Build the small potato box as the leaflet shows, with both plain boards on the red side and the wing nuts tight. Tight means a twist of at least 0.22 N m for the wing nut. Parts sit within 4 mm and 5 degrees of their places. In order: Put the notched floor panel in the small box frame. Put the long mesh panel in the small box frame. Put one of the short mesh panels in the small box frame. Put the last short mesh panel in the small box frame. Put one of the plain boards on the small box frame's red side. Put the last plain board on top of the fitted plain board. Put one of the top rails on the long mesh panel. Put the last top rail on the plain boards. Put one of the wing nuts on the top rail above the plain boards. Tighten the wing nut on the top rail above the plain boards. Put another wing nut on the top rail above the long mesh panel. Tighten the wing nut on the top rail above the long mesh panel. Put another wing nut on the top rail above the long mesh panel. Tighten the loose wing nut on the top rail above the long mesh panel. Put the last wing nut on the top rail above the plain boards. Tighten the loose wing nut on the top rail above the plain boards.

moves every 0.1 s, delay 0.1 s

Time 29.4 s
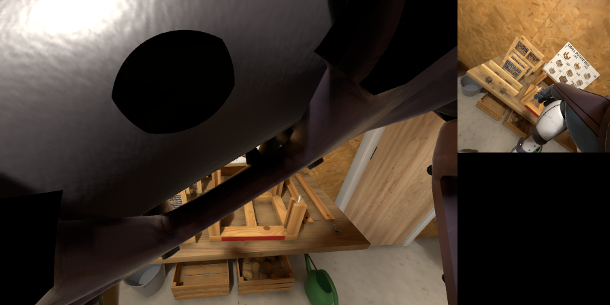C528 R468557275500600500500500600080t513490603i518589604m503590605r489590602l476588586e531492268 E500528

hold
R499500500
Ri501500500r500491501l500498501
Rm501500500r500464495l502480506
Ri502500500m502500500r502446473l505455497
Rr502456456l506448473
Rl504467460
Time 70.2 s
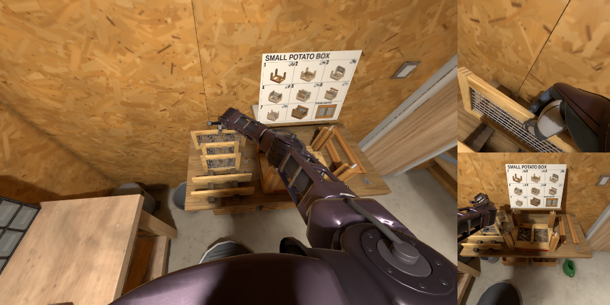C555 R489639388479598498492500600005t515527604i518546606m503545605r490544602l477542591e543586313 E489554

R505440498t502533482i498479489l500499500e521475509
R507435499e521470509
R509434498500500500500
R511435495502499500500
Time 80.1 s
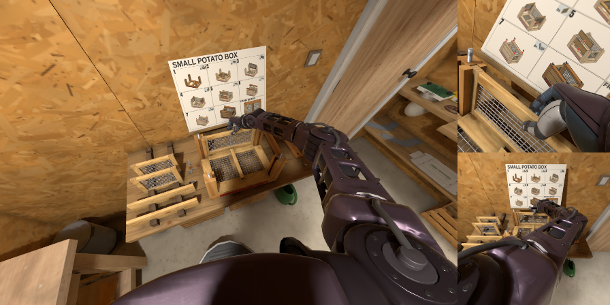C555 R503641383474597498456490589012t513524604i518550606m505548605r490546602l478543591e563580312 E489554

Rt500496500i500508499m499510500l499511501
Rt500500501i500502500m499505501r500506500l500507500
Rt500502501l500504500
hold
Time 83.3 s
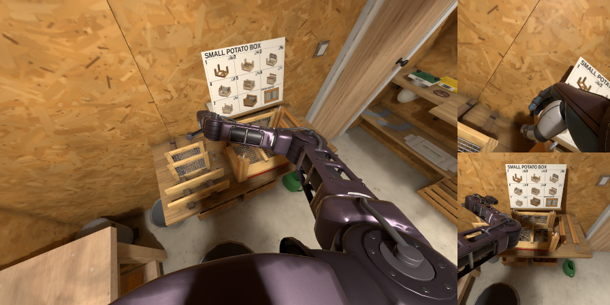C555 R472615368479592533474462589026t513520605i518559605m504559605r489559602l477561592e554584314 E489554

B491529494
B495516496
hold
hold
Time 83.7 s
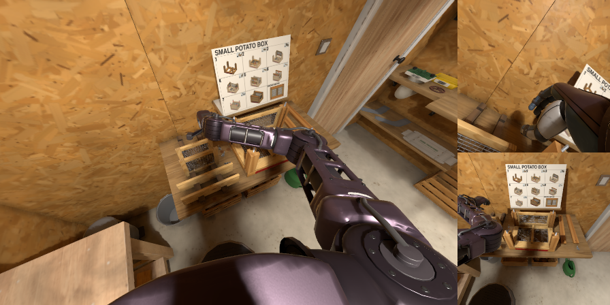C555 R472615368479592533474462589026t513520605i518559605m504559605r489559602l477561592e554584314 E489554

hold
hold
hold
R487512496498498497500t500497500i500503501m500503500r500503500l500503500
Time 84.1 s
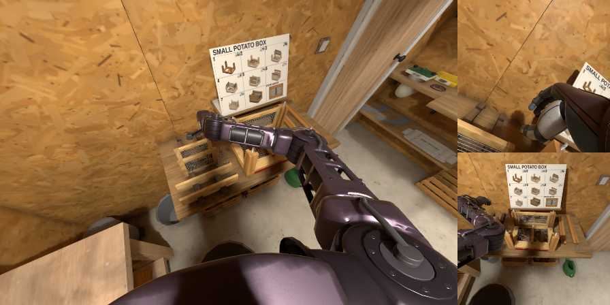C555 R471615368478592533475462589026t513520605i518559605m504559605r489559602l477561592e552584313 E489554

R479526496496495494500t500493500i500507501m500507500r500507500l500507500
R475534496495493492500i500506500
R474535496495493492500
R477529495496494493500
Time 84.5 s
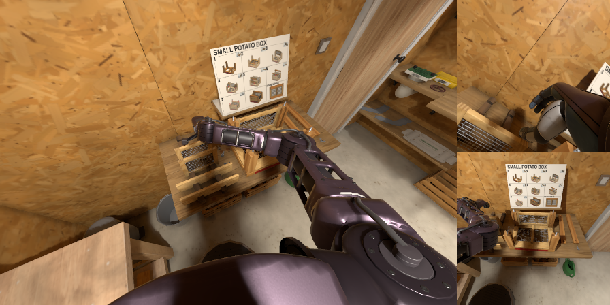C555 R463627367484596525465471589038t512514605i518565606m504565605r489565602l477567592e541587313 E489554

R484518496498496496500
R492508497499498498500
hold
hold
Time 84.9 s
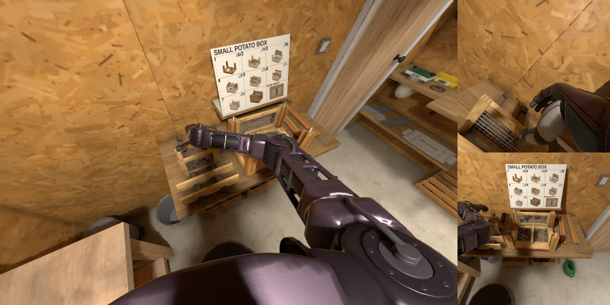C555 R458635366489597521459476588040t512513605i518565605m504566605r489566602l477567592e536588313 E489554

hold
hold
hold
R498511503496500498500e492496501
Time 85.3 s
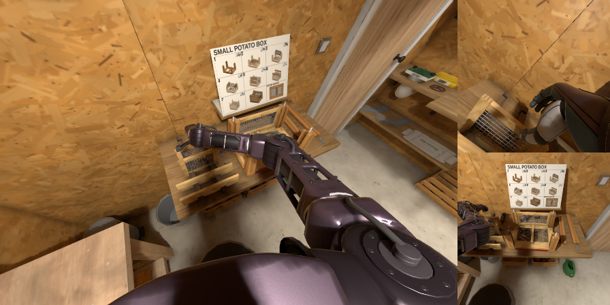C555 R458635366489597520459477588040t512513605i518565605m504566605r489566602l477567592e536588313 E489554

R497523506492500496500
R496527508490500495500
R496527508489500495500
R497523507490500495500
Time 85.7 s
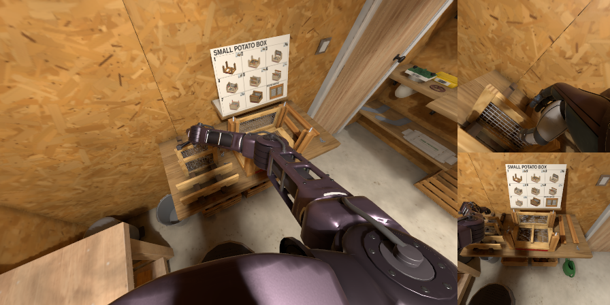C555 R457646369495600507457492590040t512513605i518565605m504566605r489566602l477567592e526587312 E489554

R498518504493500496500
R499509502
hold
R500499499500501500500
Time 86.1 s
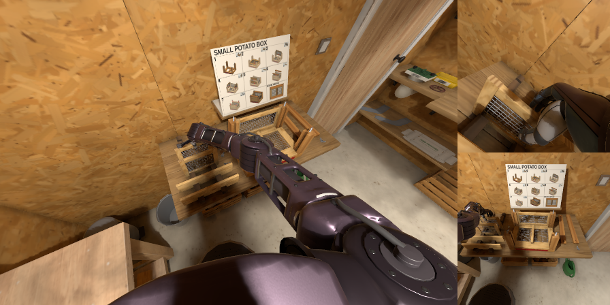C555 R457651370499600500457499590040t512513605i518565605m504566605r489566602l477567592e519587310 E489554

hold
R499500499500500500500t500507500i500495500m500495500r500495500l500495500
hold
Rt500507500i500495500m500495500r500495500l500495500
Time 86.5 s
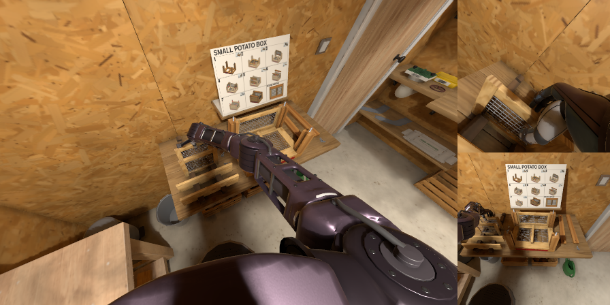C555 R457651371499600500458500591032t512517605i518562605m504562605r489562602l477564592e519587310 E489554

Rt500506500i500495500m500495500r500495500l500495500
R500499498t500505500i500495500m500495500r500495500l500495500
Rt500505500i500495500m500495500r500495500l500495500
Rt500505500i500495500m500495500r500495500l500495500
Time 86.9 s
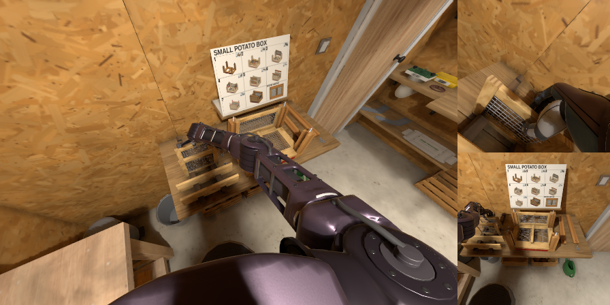C555 R457651370499600500458500591020t513524605i518556605m504556605r489557602l477558592e519587310 E489554

Rt500505500i500495500m500495500r500495500l500495500
Rt500506500i500495500m500495500r500495500l500495500
Rt500506500i500495500m500495500r500495500l500495500
Ri500495500m500495500r500495500l500495500
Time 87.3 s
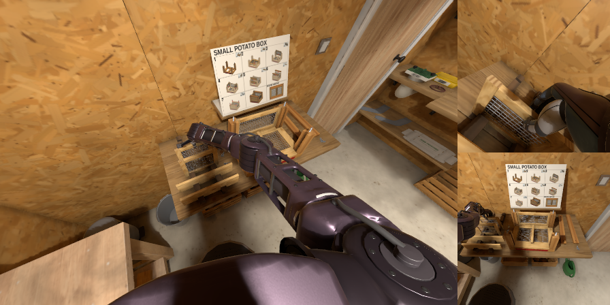C555 R457651370499600500458500591010t513529605i518551606m504551606r489551602l477552592e519587310 E489554

Rt501508497i499497499m500498499r500494500l500495500
Rt502523490i499491496m500496497r500497499
Rt505535481i499485493m500493496r501495498
Rt505537479i499483492m500491496r501494498l501497499
Ri499482492r501494498
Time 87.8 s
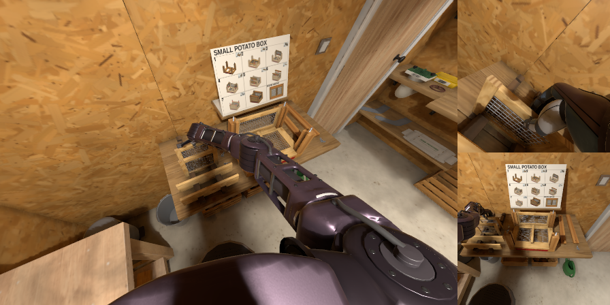C555 R457651370499600500457500590006t513530605i517549605m503550605r489549603l476549592e519587310 E489554

hold
Rr501493497
R500497499
R500485499
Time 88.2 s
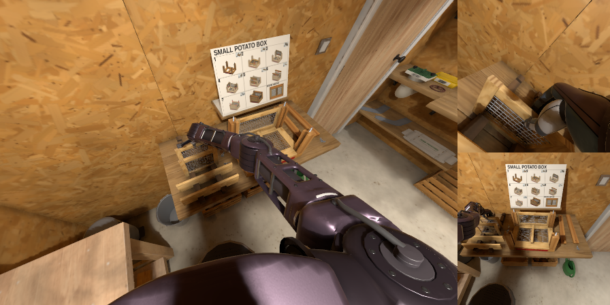C555 R457651370499600500457500590006t512530605i515549605m503549605r489549603l476549592e519587310 E489554

R500470499
R502457500
R503449500e517476515
R505442500t502533481i501478490m501491496r500497499e516471516
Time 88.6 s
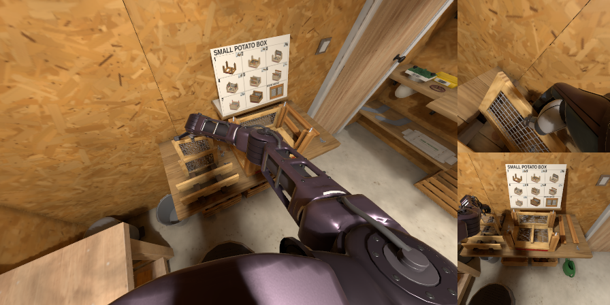C555 R458634371499600500458499591004t516533604i515552606m503549605r490545601l477546591e526579315 E489554

R507439501499500500500t500531482i502476489e516470513
R508437501e514469511
R509436499500498500500e516468509
R513437494502493501500
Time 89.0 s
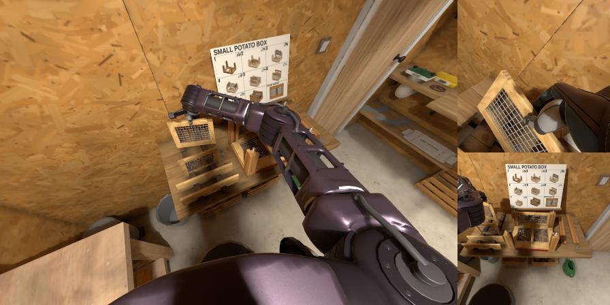C555 R462604371498600501456499590004t516533604i516552606m503549605r489546602l477546591e534566320 E489554

R517441488504486502500t498531482m501490495
R522452479507476504500
R526465471509469506500
R524480471509469506500
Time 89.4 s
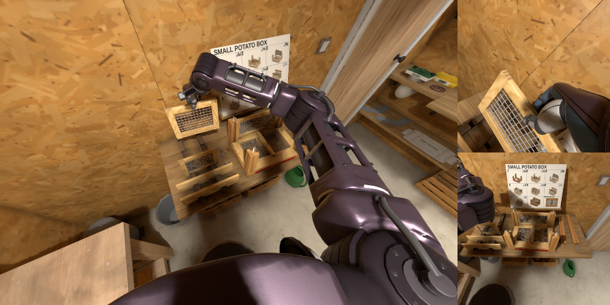C555 R471587363491599509431488571004t516533604i516552606m504549605r489546602l477546591e553560320 E489554

R519489474508472506500t497530482
R512494481506479504500
R507497487504486503500e520499493
Re511499496
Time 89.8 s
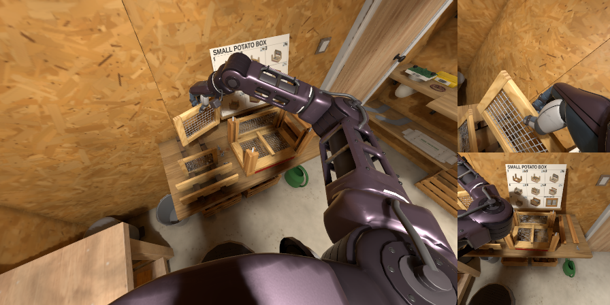C555 R477584355481597514413476544005t515533604i516552606m504549605r489546602l477546591e566562316 E489554

R500499497500498500500t496531482
hold
hold
hold
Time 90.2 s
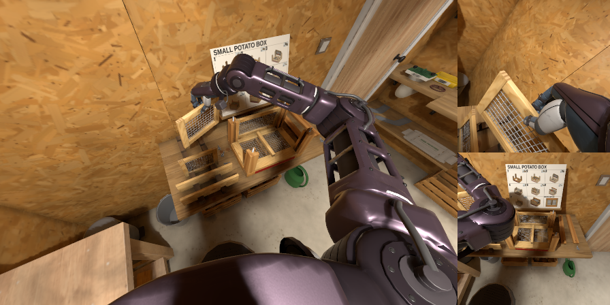C555 R477584355481597514412476542005t514533604i516552606m504549605r489547602l477546591e566562316 E489554

B501497501
Rt496530483i500476488 B501493502
B502488503
B503483504
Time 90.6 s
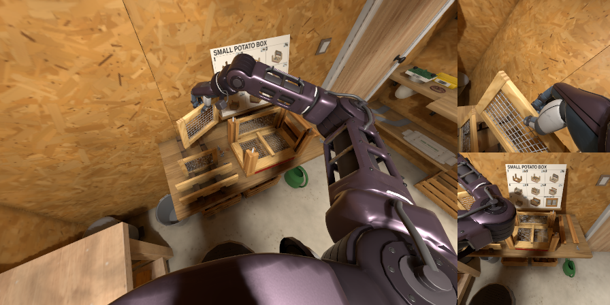C555 R477584355481597514412477542005t514531604i519550605m504549605r489547602l477546591e567562316 E489554

Rt496532481i498480491m500491495 B504478505
Rt497534481i497483493 B505474506
B506469507
Ri501479490r501495498l501499500 B506465508
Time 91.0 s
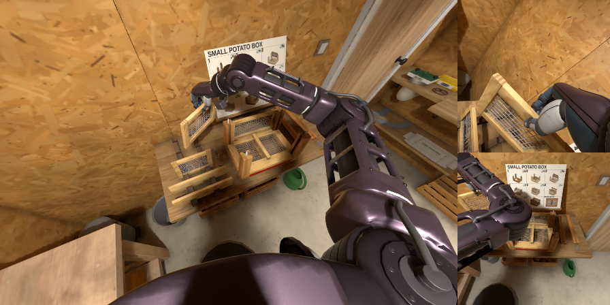C555 R477584355481597514412477542006t511531604i513550605m503549605r489548602l477547591e566562315 E489554

Rt500532482i503477489 B507461509
B508458510
Rt500533482i500480490m501491496 B509454511
Ri499482491l500498499 B509450512
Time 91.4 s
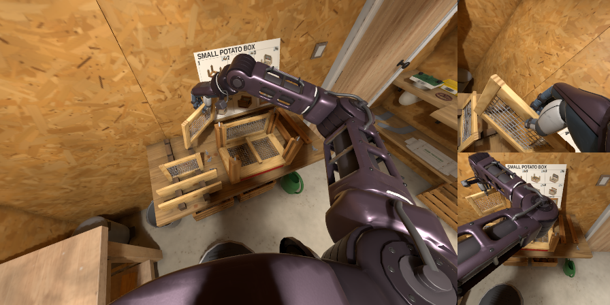C555 R477584355481597514412477542006t510530605i519548605m503549605r490548602l477548592e565562315 E489554

Ri498484492 B510447513
B511445513
Rt502534481i499482492m500492497 B511443513
Ri502480490l500499500 B511441514
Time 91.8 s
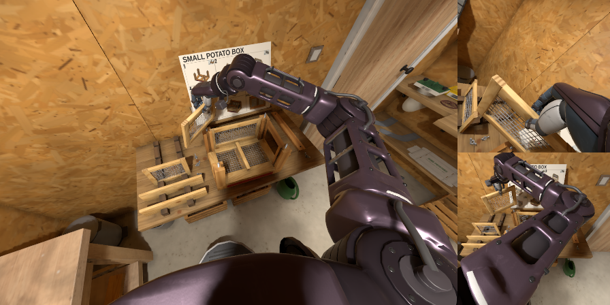C555 R477584355481597514412476542006t510530604i516549605m503549605r489548602l477547591e567562316 E489554

Ri500481491 B511439515
Ri496486494 B512437515
Ri498484493l500498499 B512437515
B512437515
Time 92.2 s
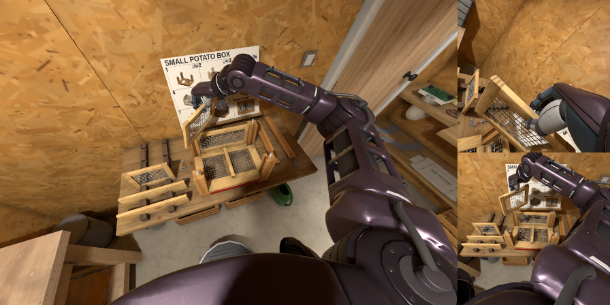C555 R477584355481597514413476542006t510530604i518550605m503549605r489548602l476547591e567562316 E489554

Rt503534482i499481492m501492496 B512438515
B512437515
B512439514
R499499498 B512441514
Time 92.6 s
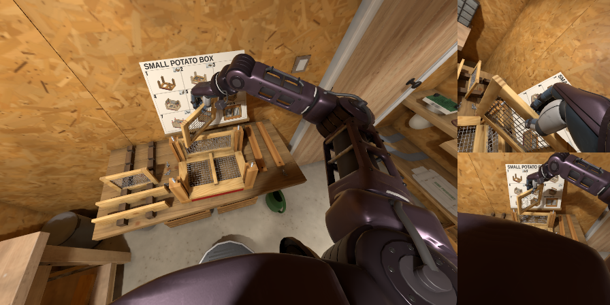C555 R477584355481597514413476542006t510531604i517550606m503549605r489548602l476547591e563562315 E489554

Rt504533482i500480490l501498500 B511442514
B510443514
B510446513
B510449512
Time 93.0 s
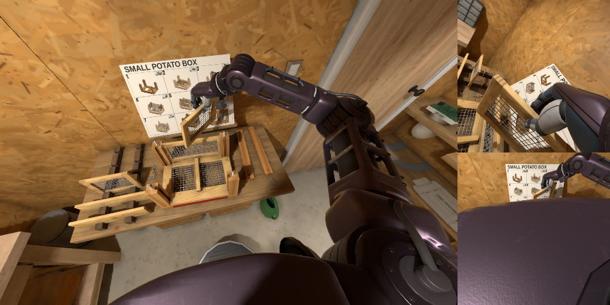C555 R477584355481597514412476542006t511531604i517550605m503549605r489547602l477546591e566562316 E489554

B509452511
B508455511
B508459510
B507463508
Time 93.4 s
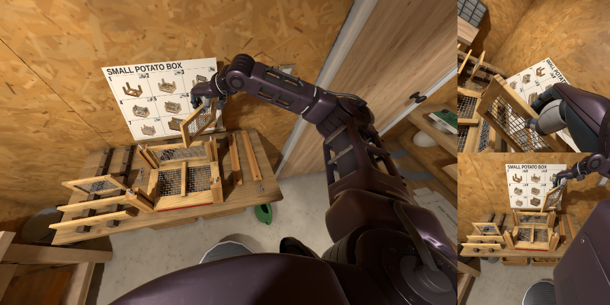C555 R477584355480597514413476542006t511531604i517550605m503549605r489547602l477546591e566562316 E489554

B506466508
B505471507
B505476506
B504481504
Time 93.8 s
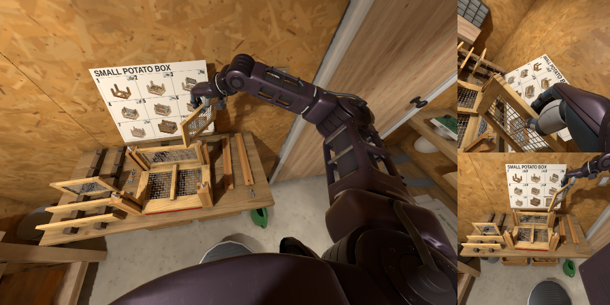C555 R476584355480597514413476542006t511531604i517550605m503549605r489547602l477546591e565562315 E489554

Rt505533482l501498499 B503485503
B502490502
B501495502
hold
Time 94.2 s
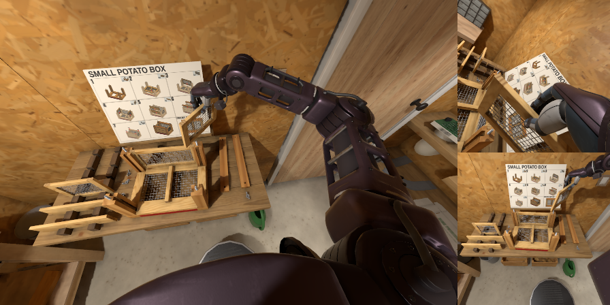C555 R476584355480597514413476542006t512531605i517550605m503549605r490547602l477545591e566562316 E489554

hold
hold
hold
Rm500493497l499500500
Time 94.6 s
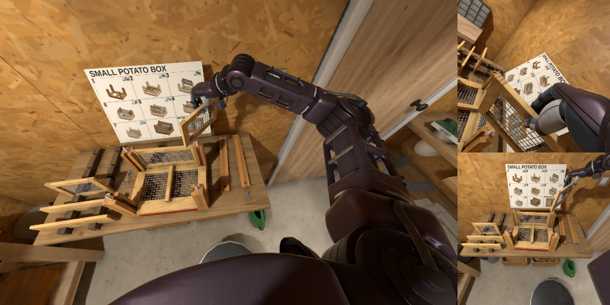C555 R477584355481597514412476542006t512531604i517550605m503549605r490547602l477545591e567562316 E489554

hold
hold
hold
R501502492501494504500l501499500
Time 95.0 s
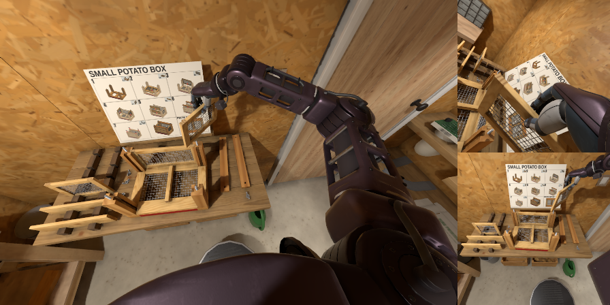C555 R477584355480597514412476541006t512531604i517550605m503549605r490547602l476546591e567562316 E489554

R505507485502487508500
R509511478502480512500
R510513473503474515500
R510515471503472517500
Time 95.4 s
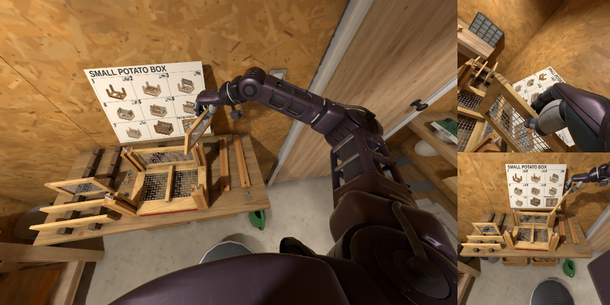C555 R480588347462592509409461516006t512531604i517550605m503549605r490547602l477545591e575570310 E489554

R509516471503472517500
R507515475503476515500
R505514479502480513500
R502515487501487508500
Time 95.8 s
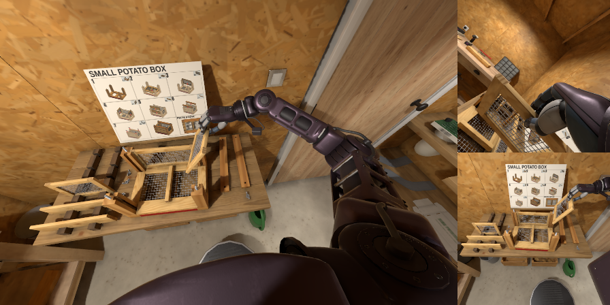C555 R483594336441581495421441482006t512531604i517550605m503549605r490547602l477545591e577584303 E489554

R500516493501494503500
R499510497
R500503498
hold
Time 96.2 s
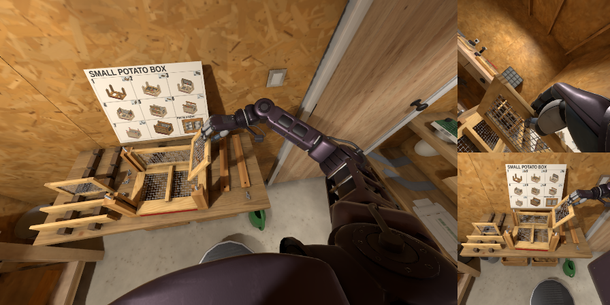C555 R483599334439579493424439478006t512531604i517550605m503549605r490547602l477545591e576587302 E489554

hold
R499507500500497500500
R499516501500494501500
R499518501500494501500
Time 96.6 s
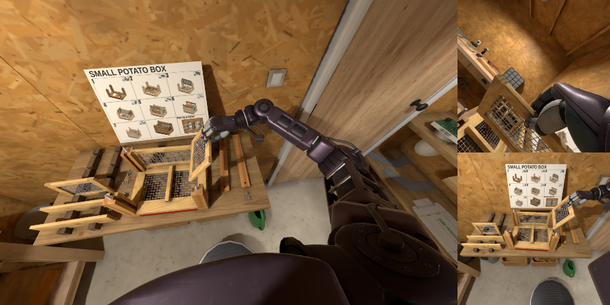C555 R483604335439579489426439474006t512531604i517550605m503549605r490547602l477545591e574589302 E489554

R499515500500495500500
R499507499
hold
hold
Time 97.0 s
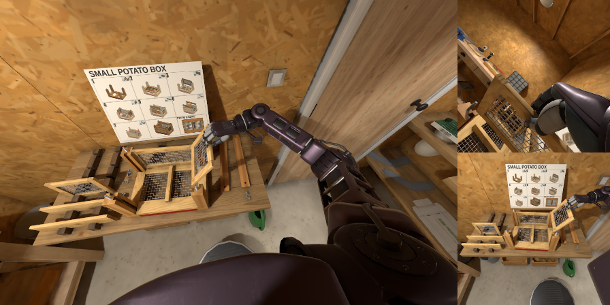C555 R484607335440579487426439471006t512531604i517550605m503549605r490547602l477545591e571591302 E489554

R502502499
R505505500501500500500
R506505500t505533482r500497498l500498499
R505503499
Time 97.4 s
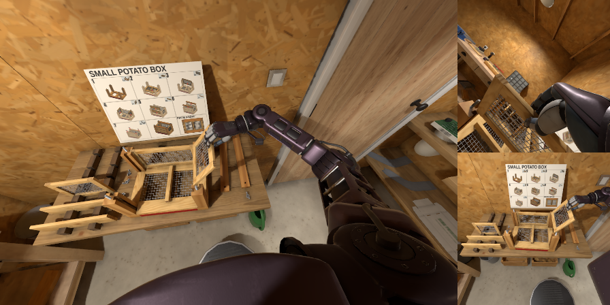C555 R486608335440579488426439471006t512531604i517550605m503549605r490547602l477545591e572591302 E489554

R503502497
R502501497
R502501498499501500500
R502501498498502500500t504533482r500499499
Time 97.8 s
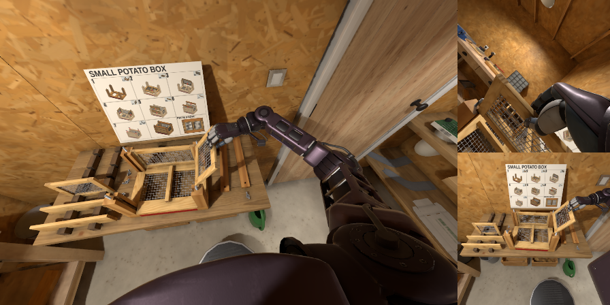C555 R487609335440579487426439472006t513531604i517550605m503549605r489546601l477544591e574592301 E489554

R502502499498503500500
R501501499499503498500
R492496498500501491500
R481491497501500484500e493478519
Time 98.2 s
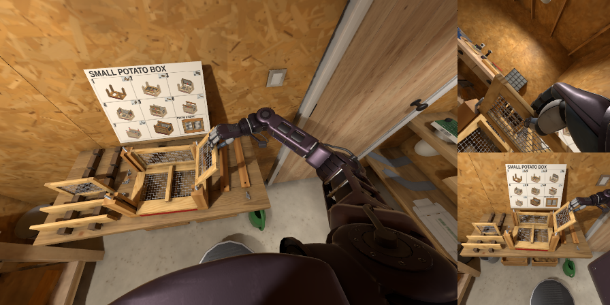C555 R487609335444582488422443475006t512531604i517550605m503549605r489547601l477544591e574590301 E489554

R476490497502500481500
R477491498503500481500
R478492497502500482500
R479494496502500483500
